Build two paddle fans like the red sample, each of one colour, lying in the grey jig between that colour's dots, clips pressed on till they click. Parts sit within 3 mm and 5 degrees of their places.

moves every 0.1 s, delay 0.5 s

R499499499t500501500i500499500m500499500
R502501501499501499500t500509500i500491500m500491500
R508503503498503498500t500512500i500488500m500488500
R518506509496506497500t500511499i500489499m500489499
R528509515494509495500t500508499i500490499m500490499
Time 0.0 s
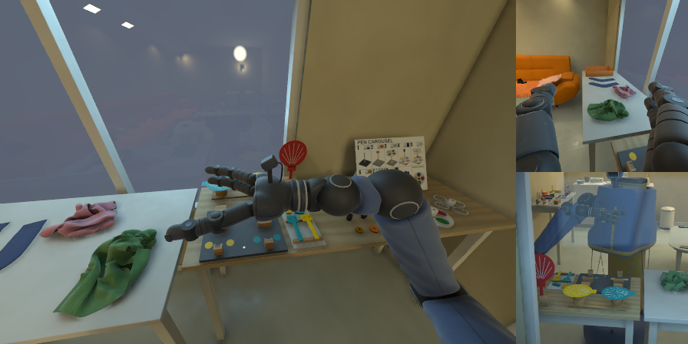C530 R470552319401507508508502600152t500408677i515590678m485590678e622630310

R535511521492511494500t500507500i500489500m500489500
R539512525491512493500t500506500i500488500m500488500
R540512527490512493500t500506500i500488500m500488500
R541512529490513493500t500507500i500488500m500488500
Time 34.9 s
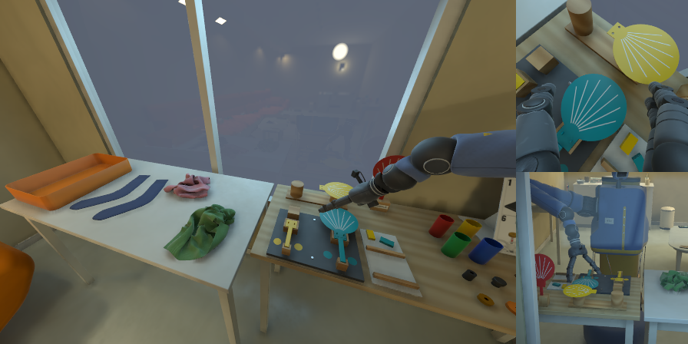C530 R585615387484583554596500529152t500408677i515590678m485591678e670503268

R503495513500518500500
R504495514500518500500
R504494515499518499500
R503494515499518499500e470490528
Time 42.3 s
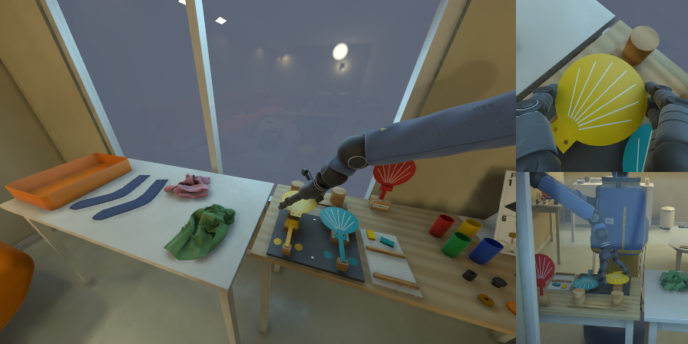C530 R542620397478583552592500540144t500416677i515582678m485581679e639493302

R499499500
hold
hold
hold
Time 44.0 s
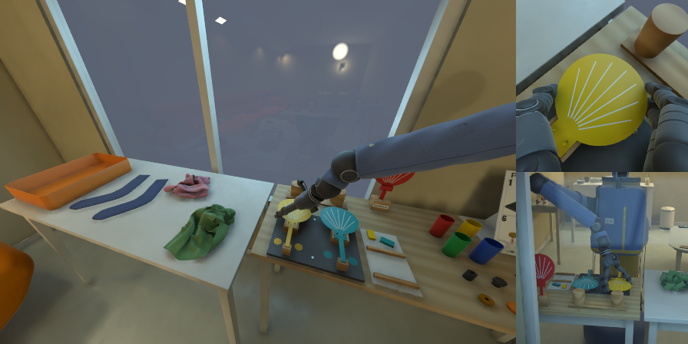C530 R539631396478583551592500540144t500416677i515582678m485581679e638500307

Rt500497501i500504501m500502501
Rt500493500i500502501m500506500
Ri500506499m500506499
Rt500496499m500505499
hold
Rm500501500
R499497499
R499490499
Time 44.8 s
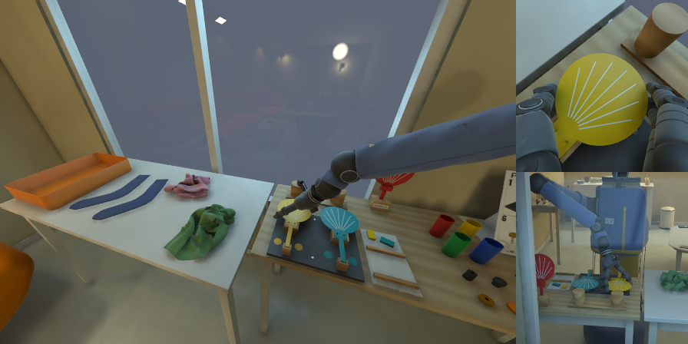C530 R539631396478583551592500540152t500410677i515586679m485587679e638500307

R499480499
R504466498e503479484
R510458495t500504500i500495500m500495500
R517465492500501500500t500512500i500488500m500488500
R521479491499503500500t500512500i500488500m500488500
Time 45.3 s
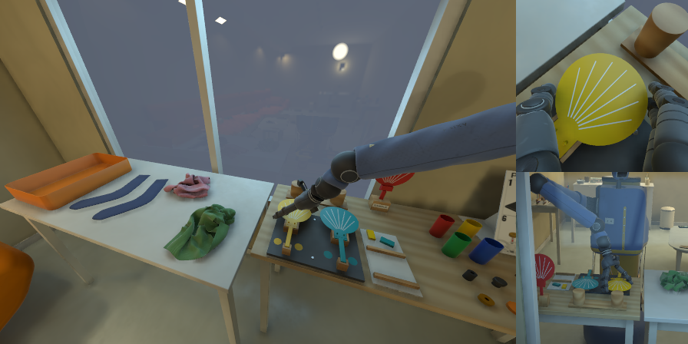C530 R539631396478583551592500540152t500408677i515590678m485591678e638500307

R516489494498508501500t500510500i500489500m500489500
R509494496498513503500t500508500i500489500m500489500
R506497496498516503500t500506500i500489500m500489500e496495500
R507497496498517503500t500506500i500489500m500489500e494494501
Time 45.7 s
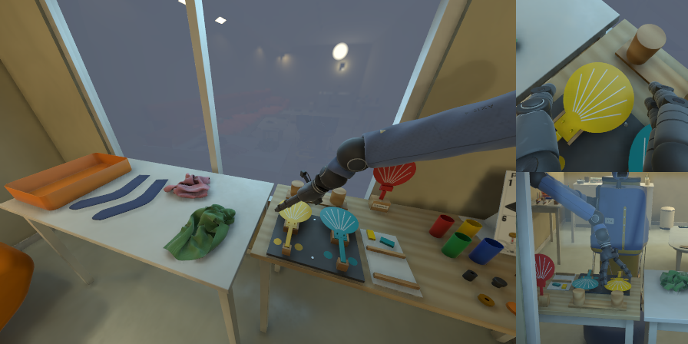C530 R542618395478583552592500540152t500409677i515589678m485589678e640491300

R509497495498518504500t500506500i500489500m500489500e496495500
R511498494498518504500t500507500i500489500m500489500
R512499494497517504500t500508499i500488500m500489500
R512499494497517504500t500509499i500488500m500488500
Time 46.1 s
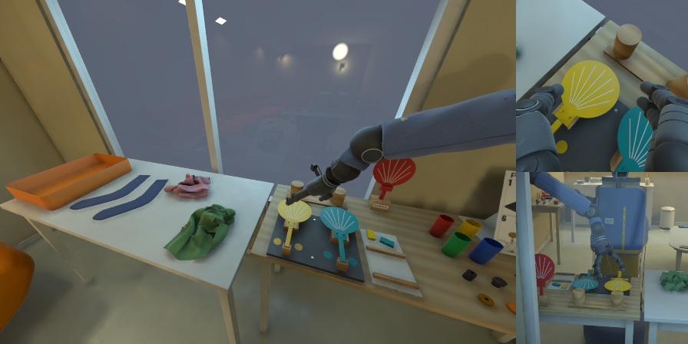C530 R549612392481583552596503529128t500423677i515573678m485574678e644488294

R513499494498518504500t500509500i500488497m500488498
R515500493498518504500t500509500i500488491m500488492
R517500492497517505500t500509500i500488485m500488486e503499496
R518501492497517505500t500509500i500490486m500489485
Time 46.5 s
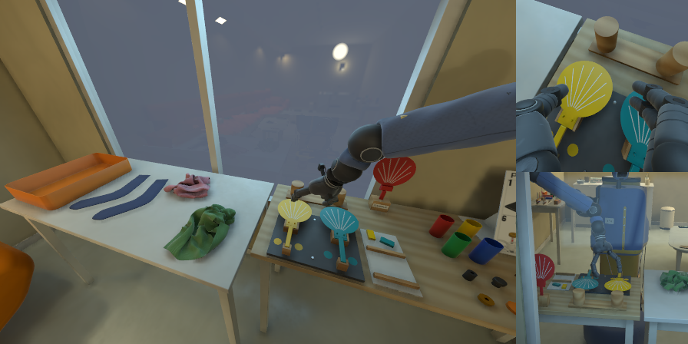C530 R554611390490584554599510503107t500431677i515560678m485560678e642485293

R518501492497518505500t500511495i500496493m500496493
R518501492497518505500t500512490i500498496m500497495
R518501492496517504500t500512486
R518501492496517504500t500512490i500498498m500498498
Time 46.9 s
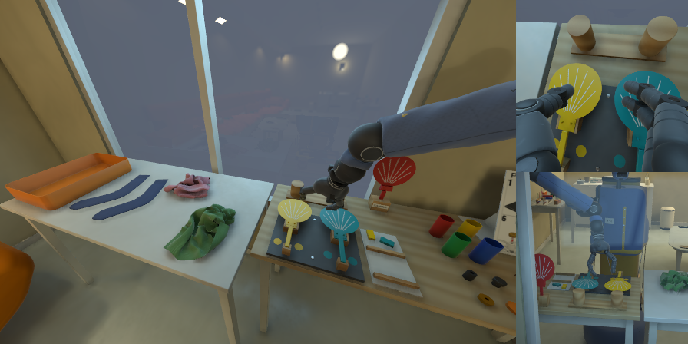C530 R561612387498585552596517476080t500442677i515544675m485545676e642485292

R518501493496517505500t500516497i500490496m500491496e506502494
R519501492495517505500t500499500i500500499m500501500
R518500493495517505500t500499497i500501500m500501500
R518500493495517505500t500494495i500505502m500505501
